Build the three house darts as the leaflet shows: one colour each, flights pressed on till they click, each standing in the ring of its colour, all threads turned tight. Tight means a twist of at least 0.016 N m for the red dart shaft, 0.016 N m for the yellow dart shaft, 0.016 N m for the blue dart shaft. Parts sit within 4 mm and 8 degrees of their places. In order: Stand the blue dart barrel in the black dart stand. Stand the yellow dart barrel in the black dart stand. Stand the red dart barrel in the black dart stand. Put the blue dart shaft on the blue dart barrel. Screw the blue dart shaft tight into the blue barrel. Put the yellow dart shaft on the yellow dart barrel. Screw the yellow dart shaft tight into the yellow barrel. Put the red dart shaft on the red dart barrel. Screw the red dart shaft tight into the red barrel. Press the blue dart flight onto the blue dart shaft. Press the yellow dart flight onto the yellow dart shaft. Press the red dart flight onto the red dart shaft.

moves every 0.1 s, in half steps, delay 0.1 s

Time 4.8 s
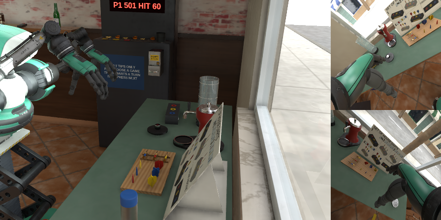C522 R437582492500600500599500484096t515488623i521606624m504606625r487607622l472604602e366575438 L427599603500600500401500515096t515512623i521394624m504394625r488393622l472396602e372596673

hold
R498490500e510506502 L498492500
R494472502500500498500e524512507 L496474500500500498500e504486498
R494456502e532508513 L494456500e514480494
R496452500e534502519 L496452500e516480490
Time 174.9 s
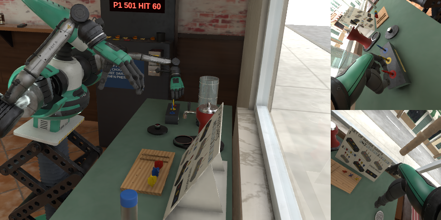C522 R468568463501600501599500483096t515488623i521606624m504606625r487607622l472604602e395578431 L518649669512599501498500600000t517463605i521446608m507455563r490457556l478458551e436586680

L496506499499616502500
L496506499499616502500e585502429
L496506501501598503500
L497504501501554503500
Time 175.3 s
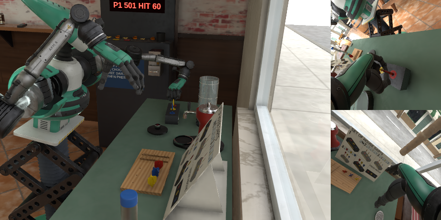C522 R468568463501600501599500483096t515488623i521606624m504606625r487607622l472604602e395578431 L517649668508599491575499566000t518463605i521446608m507455563r490457556l478458551e457585666

hold
hold
hold
L499500504t501495498i499507496
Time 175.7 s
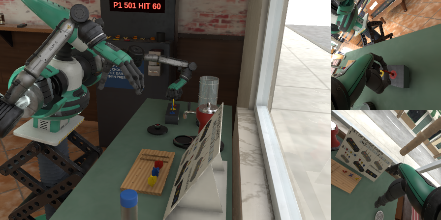C522 R468568463501600501599500483096t515488623i521606624m504606625r487607622l472604602e395578431 L517649668505599490589500546000t519463605i521446608m507455563r490457556l478458551e461585662

L501498504500492500500t500499500i499501500
L501498504500452500500t500501500i500499500
L501498503503408499500t500502500i501498500
L501498503503388499500t500503500i501498500e426494565
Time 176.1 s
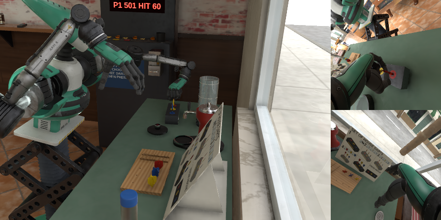C522 R469568463500600501599500483096t515488623i521606624m504606625r487607622l472604602e395578431 L517649668507599493575500566000t518464606i521445608m507455563r490457556l478458551e459585664

L501498503501384498500i501497500
L499498502499384497500t501504500i501496500
L499498504499384497500
L499498502499384497500t500501500i499496500m500501505r500500503l500502503
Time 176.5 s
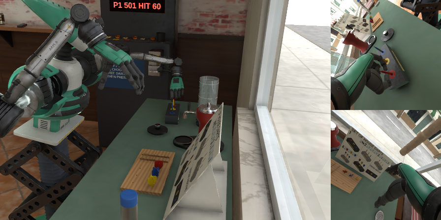C522 R468568464500600501599500483096t515488623i521606624m504606625r487607622l472604602e395578431 L518649669510600501498499600005t519468606i522441608m507455563r490457556l478458551e440585678

L499498502499384496500t499499501i497498500m500502507r500501504l501503505
L499496502499394496500m500501508r500502507l500501503e407526515
L499496502499406496500t499500500m500500506r500501504l501501505
L500498500499410496500i498500500m500500505r500499503
